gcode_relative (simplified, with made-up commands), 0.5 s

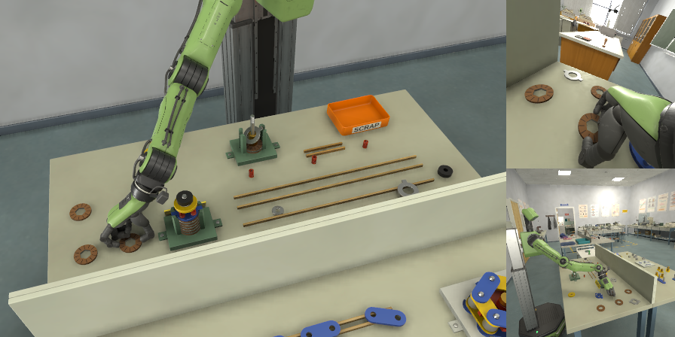R 508 -699 799, 27 -6 -96, -24 -97 0, 31, tips 16 15 107, 16 78 108, 7 44 74, -10 40 66. Base. Camera 1231 -737 1749, -61 32 -72, 47 88 -1

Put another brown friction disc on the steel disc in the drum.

G91 G1 X-0.1 Y0.1 Z-2.0 A-0.1 B-0.2 C0.4 S15.5
M100 (thumb) -0.3 3.4 0.7
M100 (index) -0.1 -1.1 0.1
M100 (middle) 0.0 0.0 -3.5
M100 (ring) 0.0 0.0 -3.4
